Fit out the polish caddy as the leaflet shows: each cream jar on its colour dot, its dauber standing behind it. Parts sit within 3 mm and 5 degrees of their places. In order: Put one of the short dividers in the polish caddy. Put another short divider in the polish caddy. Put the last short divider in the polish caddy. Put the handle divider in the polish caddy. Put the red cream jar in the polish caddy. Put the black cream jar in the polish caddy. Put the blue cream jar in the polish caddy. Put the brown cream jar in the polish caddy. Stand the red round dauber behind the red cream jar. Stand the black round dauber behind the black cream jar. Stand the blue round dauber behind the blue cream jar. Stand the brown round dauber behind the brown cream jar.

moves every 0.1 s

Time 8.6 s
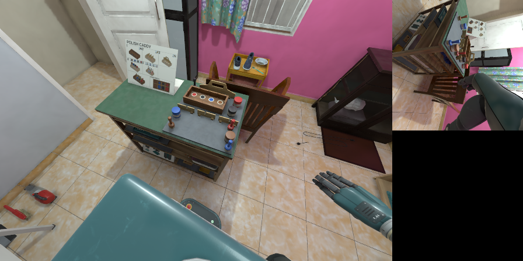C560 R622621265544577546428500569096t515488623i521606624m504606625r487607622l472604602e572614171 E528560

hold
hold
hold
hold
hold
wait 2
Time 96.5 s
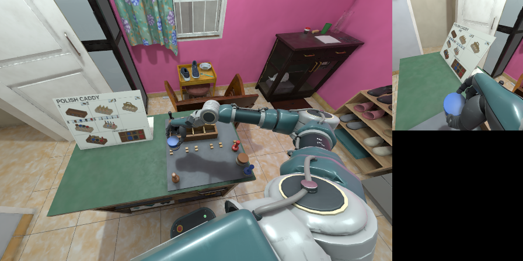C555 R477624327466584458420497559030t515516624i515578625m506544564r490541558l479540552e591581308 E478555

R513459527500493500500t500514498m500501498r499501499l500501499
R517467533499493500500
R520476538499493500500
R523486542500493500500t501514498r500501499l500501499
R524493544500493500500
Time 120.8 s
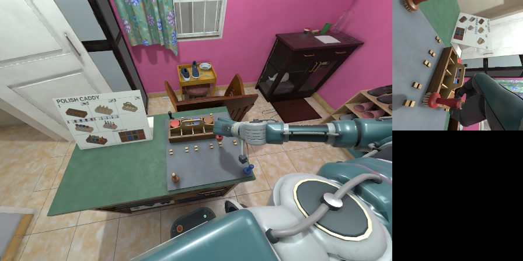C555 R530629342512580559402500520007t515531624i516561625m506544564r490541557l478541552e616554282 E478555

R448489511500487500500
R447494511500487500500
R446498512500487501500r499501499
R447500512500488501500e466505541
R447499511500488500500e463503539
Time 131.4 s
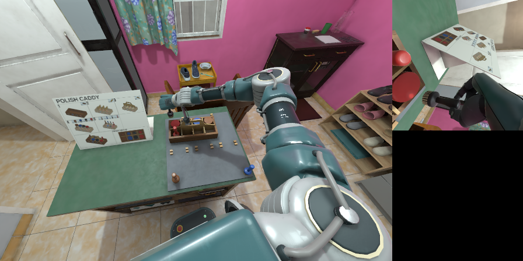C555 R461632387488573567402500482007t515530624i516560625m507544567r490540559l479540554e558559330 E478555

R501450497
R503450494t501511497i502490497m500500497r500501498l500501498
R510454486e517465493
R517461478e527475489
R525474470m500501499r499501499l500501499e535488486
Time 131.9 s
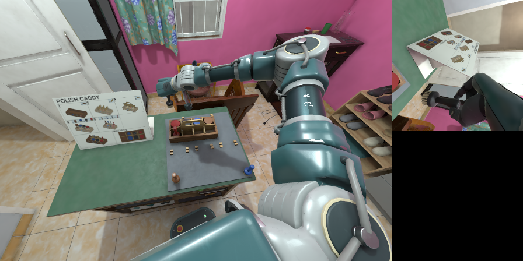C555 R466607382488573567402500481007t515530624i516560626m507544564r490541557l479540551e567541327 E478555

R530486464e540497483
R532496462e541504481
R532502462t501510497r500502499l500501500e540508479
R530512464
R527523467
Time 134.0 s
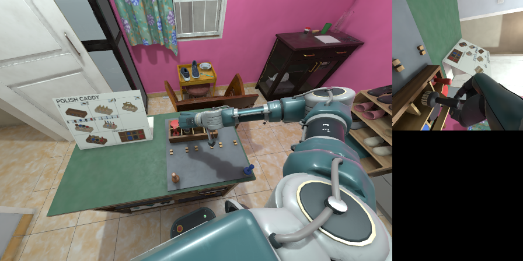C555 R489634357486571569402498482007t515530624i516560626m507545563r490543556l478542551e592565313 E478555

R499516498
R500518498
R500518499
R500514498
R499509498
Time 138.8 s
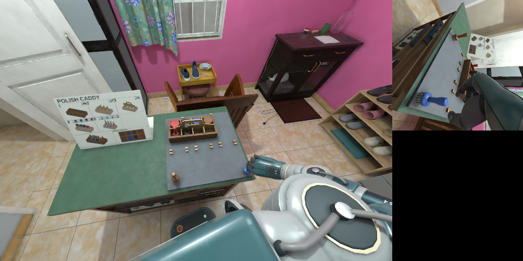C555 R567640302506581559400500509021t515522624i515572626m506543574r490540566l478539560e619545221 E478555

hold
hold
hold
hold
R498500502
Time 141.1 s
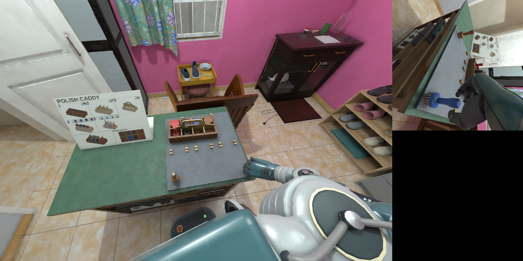C555 R567649303506581559400500509018t515524624i515571625m506543574r490540566l478539560e620553224 E478555

Rt500504500i500496500
Rt500504500
Rt500504500i500497500
Rt500504500i500497500
Rt500504500i500497500
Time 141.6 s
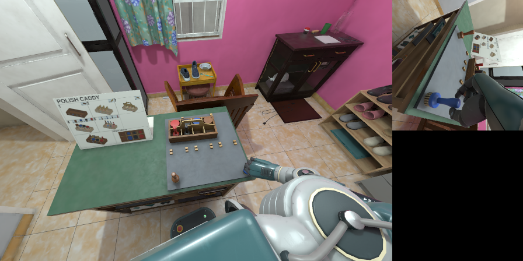C555 R567649303506581559400500509010t515530624i515567625m506543574r490540566l478539560e620553224 E478555

Rt500504500i500496500
Rt500504500i500496500
Rt500504500i500496500
Rt500503499i500498499
Rt501507498i501494498m500501498r500500498l501501498
Rt501509497i501491497m500500497r500500497
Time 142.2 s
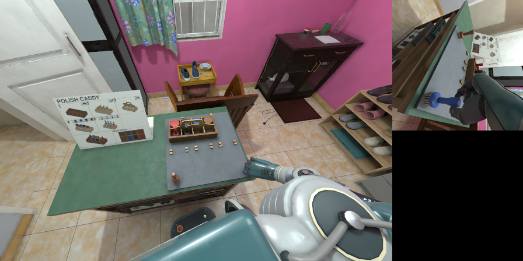C555 R567649303506581559400500509006t515533624i515564625m506543573r490540565l479539559e620553224 E478555

R499497500m500500497r500500497l501501497
R498491500t500509497i501491498m500500497r500500497
R492483507500499500500m500500497r500500497l500500498
R481477518500497500500m500500497r500500497l500500498
R472474527500496500500m500500497r500500497l500500498
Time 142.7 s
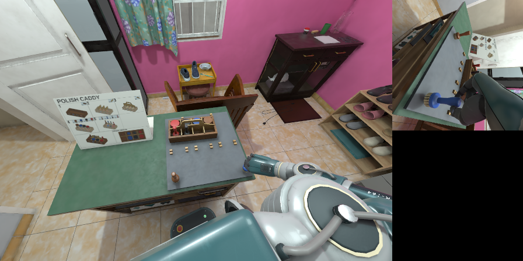C555 R564643307504581559400500507005t515534624i515564625m507544569r490540561l479540555e621547231 E478555

R467473531500496500500
R466475531500495499500t501508498m500500497r500501497l500501498
R467480529500495499500
R468484527501496500500m500500497l500501498
R469488526501496500500e492499541
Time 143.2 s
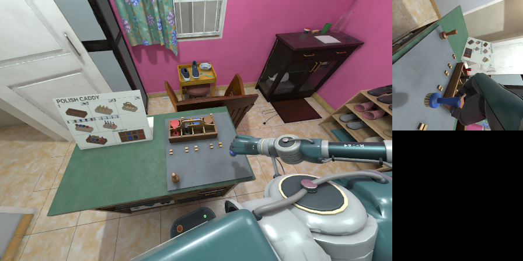C555 R547631322500581559400500499005t515533624i515563625m507544564r490541557l478541552e621535262 E478555

R471492525501496500500m500501498r500501499l500501499e491503538
R472494524501497500500e491506534
R475496522500498500500e492509528
R477497520500498500500r499501499
R477498519501497501500
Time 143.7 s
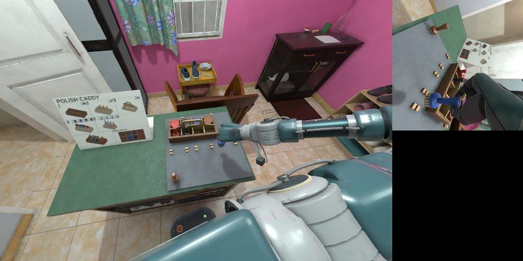C555 R533629334497581558400501494006t515533624i515563625m507545563r490542556l478542551e616538280 E478555

R480498517501497500500e495515516
R484498513501498500500e498516509
R485498511e499519506
R487499512e503530501
R488500512501500500500e506560484
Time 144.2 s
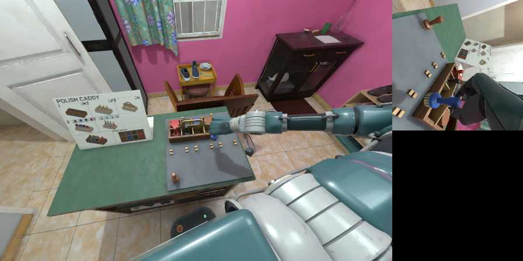C555 R525629342495581559400501491006t515533624i515563625m507545563r490542556l478542551e615550285 E478555

R488499509501498500500e504571477
R487498507500497501500e495555488
R479499515500497500500e484554501
R471500524500496500500e473559512
R466499527500496500500
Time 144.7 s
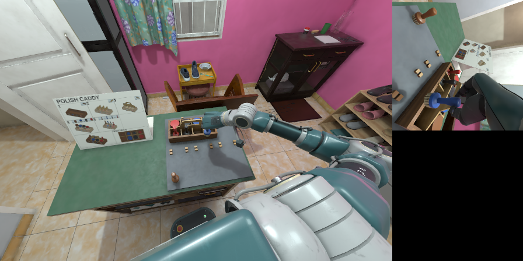C555 R515629350492581558401500486006t515533624i515563625m507545563r490542556l478542551e609585282 E478555

R467499527501496500500
R474501522501497500500
R487506509
R498507500
hold
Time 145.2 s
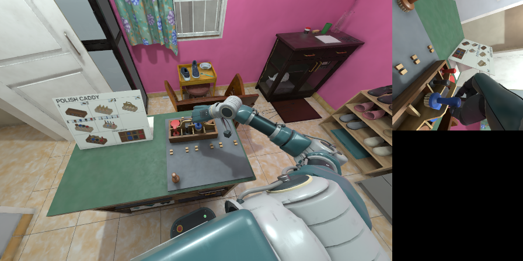C555 R505630359490581558402500482006t515533624i515563625m507545563r490542556l478542551e598596289 E478555

hold
hold
R498500499
hold
hold
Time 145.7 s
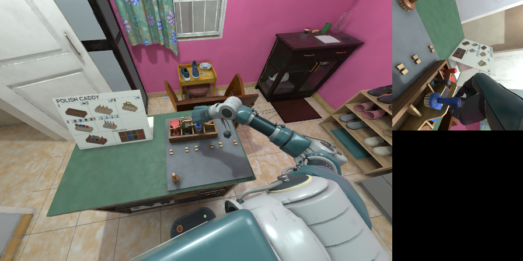C555 R505631359490581558402500482006t515533624i515563625m507545563r490542556l478542551e598597289 E478555

hold
hold
hold
R500499497
hold
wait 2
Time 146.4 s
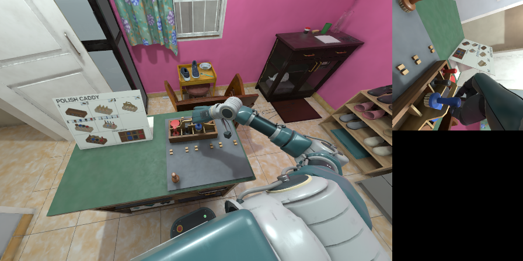C555 R506631359490581558402500482006t515533624i515563625m507545563r490542556l478542551e598596289 E478555

R501502500500499502500
R503506501499499504500
R503508501499500503500
R501509500
R499512499
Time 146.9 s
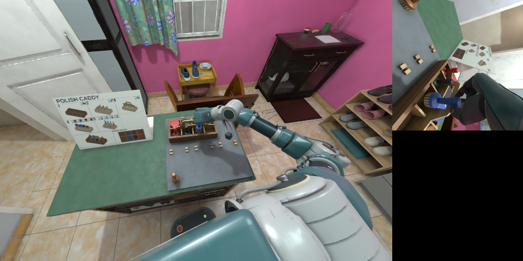C555 R506635360486581557402496482006t515533624i515563625m507545563r490542556l478542551e599596287 E478555

R499515498
R499517498
R500518498
R500515499
R499510499
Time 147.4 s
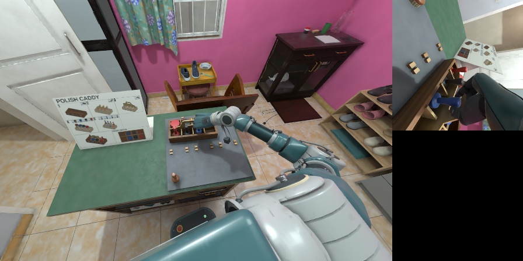C555 R507644360486581557402496482006t515533624i515563625m507545563r490542556l478542551e598600286 E478555

R499506498
R499504498
hold
hold
hold
R499499499501500501500
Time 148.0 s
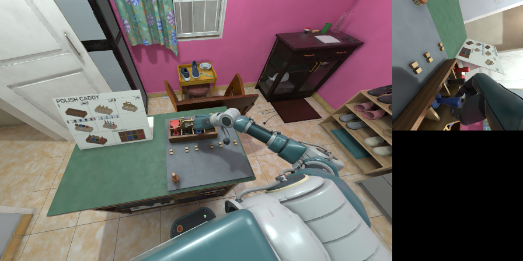C555 R506645360486581557402496482006t515533624i515563625m507545563r490542556l478542551e597600285 E478555

R499498500
R500499500500500501500
R500501500
hold
hold
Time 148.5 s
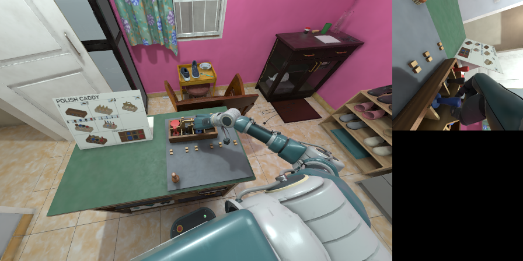C555 R506645360485580558402495482006t515533624i515563625m507545563r490542556l478542551e597601285 E478555

hold
R499500498t501504499i501495499
Rt500501500i500499500
Rt500499500i500501500
Rt500498500i500502500
Rt500498500i500502500
Rt500497500i500503500
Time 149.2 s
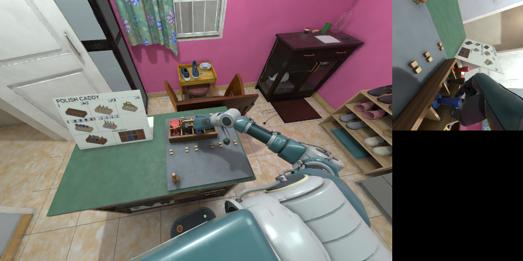C555 R506646360485580558402495482010t515531624i515566626m507545563r490542556l478542551e597601285 E478555

Rt500492500i500506500m500499504r500500503l501498502
Ri500504500m500499506r500499504l500499503
Rt500494500m500500507r500498507l501498505
Rm500500506l500499504
Rm500500505r500500504l500500502
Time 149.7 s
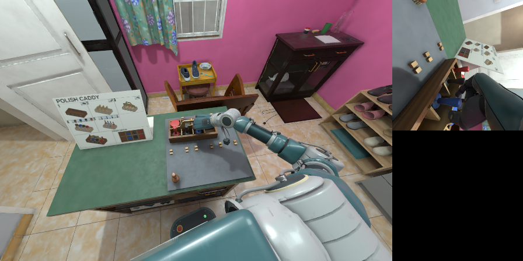C555 R506646360485580558402495482020t514523624i515571626m507544571r490540563l478540557e597601285 E478555

Rm500500502r500500502l500500502
R499496498m499500502r500500502
R499491498r500500502
R500485497m500500502l501500501
R500481497m500500501r500500501l501500501
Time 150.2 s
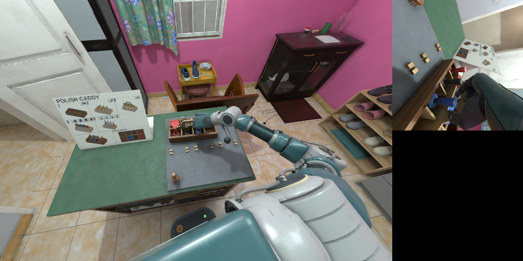C555 R507641359485580558402495482020t514523624i515571626m506543574r490541566l478540559e598599285 E478555

R495482487500497500500
R487485471501493499500
R482490457501489499500
R480495452500487499500
R479498451500487499500
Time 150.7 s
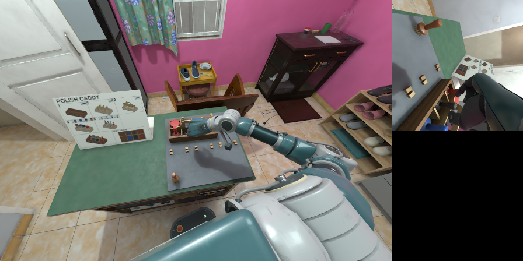C555 R499636341477580555406497465020t514523624i515571626m506543574r490540566l479539559e601596284 E478555

R479500451500487499500e499505494
R479500451500486499500
R479501450500486499500
R479502451500487499500
R479503451500487499500
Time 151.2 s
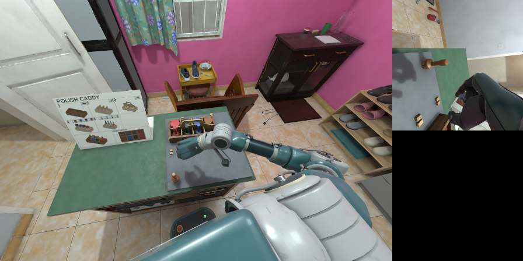C555 R487637315465580549418499443020t514523624i515571626m506543574r490540566l479539559e599601282 E478555

R479504451500486499500
R479506452500486499500
R482506457500488499500
R486505466500491500500
R491504478500494500500
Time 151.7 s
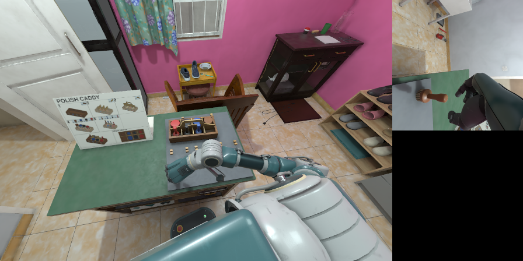C555 R478640293457580541431500427020t514523624i515571626m506543574r490540566l479539559e593609280 E478555

R495502490
R498500497
hold
hold
hold
R500506500t501498500i500502500
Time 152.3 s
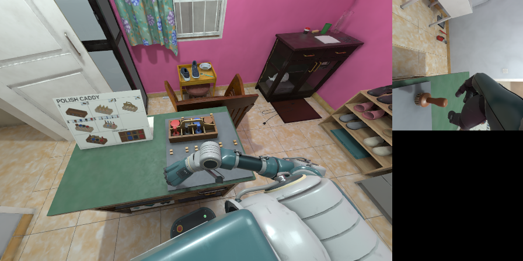C555 R477640292456581540432500426020t514523624i515571626m506543574r490540566l479539559e592610280 E478555

R500513501e501502494
R500517500e501502493
R499517499t500499500e501501494
R499513499
R499508499
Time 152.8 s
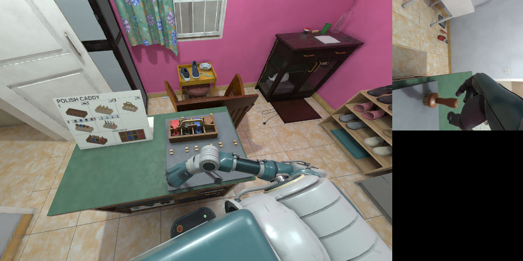C555 R477648293457581540432500426023t515520624i515573626m506543574r490540566l479539559e592611277 E478555

R500504499
hold
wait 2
Rt500505500i500495500
hold
Rt500505500i500494500
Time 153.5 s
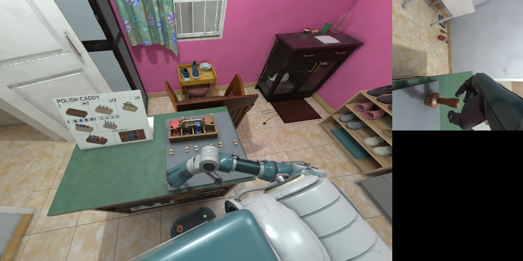C555 R477649293457581540432500427018t515524624i515570626m506543574r490540566l479539559e592611277 E478555

Rt500504500i500494500
Rt500504500i500494500
Rt500504500i500494500
Rt499504500i500494500
Rt500504500i501494500
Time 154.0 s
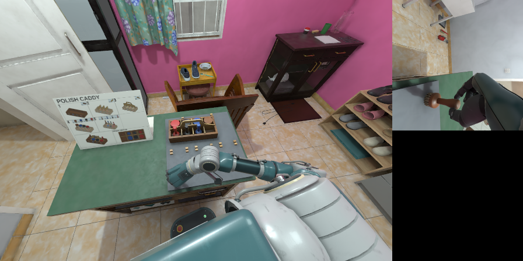C555 R477649293457581540432500427009t515529625i515562626m506543574r490540566l479539559e592611277 E478555

Rt500502500i500496499
Rt501506498i501493497m500500498r500500498l500500499
Rt501511497i501490496m500500497r500500497l500500497
Rm500500497
R499497498t501512497i501490497m500500497r500500497l501501498
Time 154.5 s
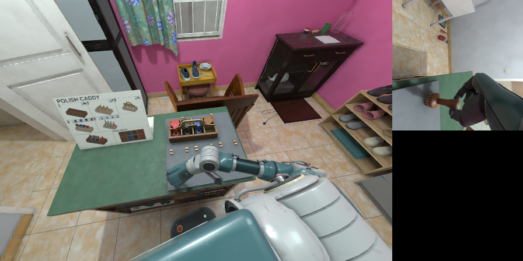C555 R477649293457581540432500427007t515529624i516560625m506544572r490540563l478540557e592611277 E478555

R499491498m500500497r500500497l501501498
R504483506500503500500m500500497l501501498
R512477520500508500500m500500497r500500497l500500498
R519474529500512500500
R522473533500514500500i502489497m500500497r500501497l500500498
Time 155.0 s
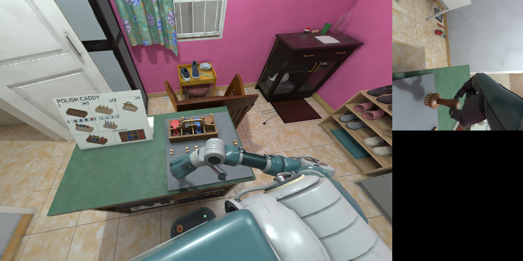C555 R483639301461581544425500434007t515530624i515560625m506544567r490540560l479540554e596606280 E478555

R523475535500514500500
R524479537501515499500m500500497r500501498l500501498e518476502
R524484538501515499500e517477500
R525489539500515500500e516476499
R526493541500514500500m500501498r500501499e515477499
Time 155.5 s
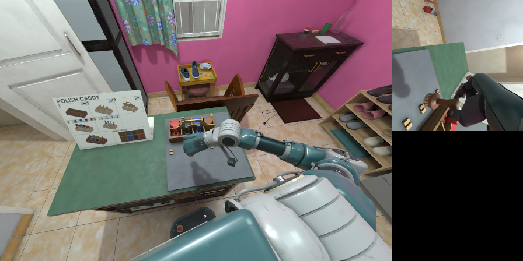C555 R497629322475581553410500457007t515530624i516560626m506544564r490541557l478541551e605593281 E478555

R527497541501514500500
R527499541501514500500
R527500541501514500500
R526500542501514499500
R526500541501515499500
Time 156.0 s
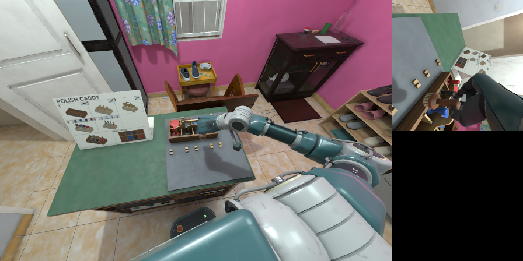C555 R512629345489581558402500482008t515530624i516560626m506545562r490542556l478541551e609585281 E478555

R525499539501514500500
R523499535501512500500
R516502525500509500500e497505501
R507506511t502511497i501490497r499501499
R501507501
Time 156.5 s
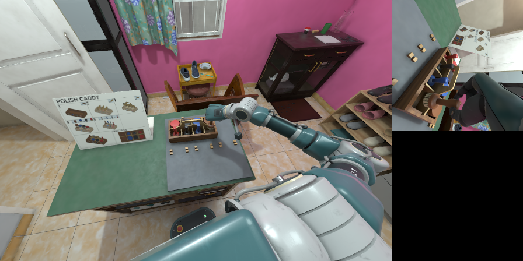C555 R523630361500581559400499500008t515530624i516560626m506545562r490542556l478541551e608586281 E478555

R499504497501500499500
hold
hold
hold
hold
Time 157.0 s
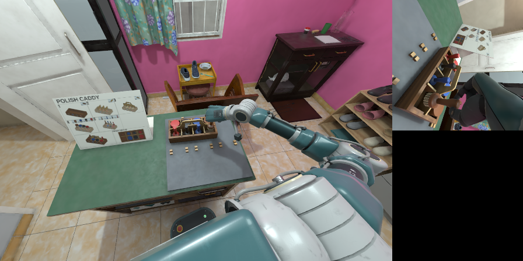C555 R523631361500581559400500500008t516530624i515560626m506545562r489543556l478542551e608587281 E478555

R497501499501500499500
R495504500502500499500
R495506500
R498508499
R500512498
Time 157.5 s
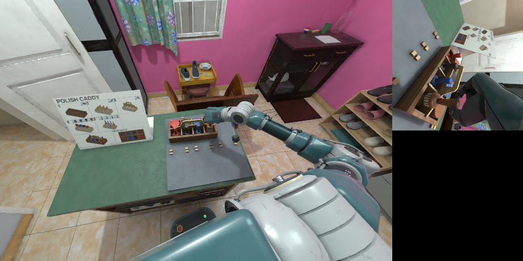C555 R522634361501580561400501500008t516530624i515560626m506545562r489543556l478542551e607590281 E478555

R500516498
R499517498
R499517498
R499514499
R499510499
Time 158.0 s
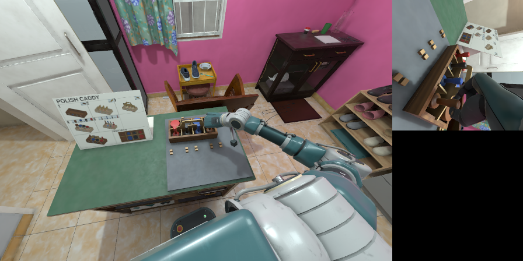C555 R522643361501580560400501500008t516530624i515560626m506545562r489543556l478542551e605594280 E478555

R499507499
R499505498
hold
hold
hold
Rt501505499i501494499
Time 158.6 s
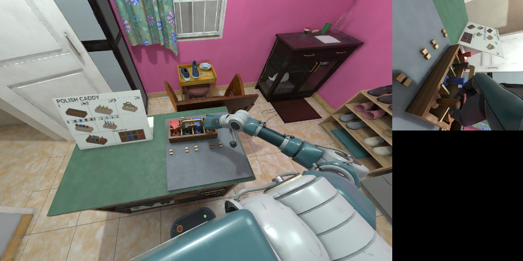C555 R522645361501580560400501500008t516530624i515560626m506545562r489543556l478542551e605595279 E478555

Rt501500500i500499500
Rt500499500i500501500
Rt500498500i500501500
Rt500498500i500502500
Rt500497500i500503500
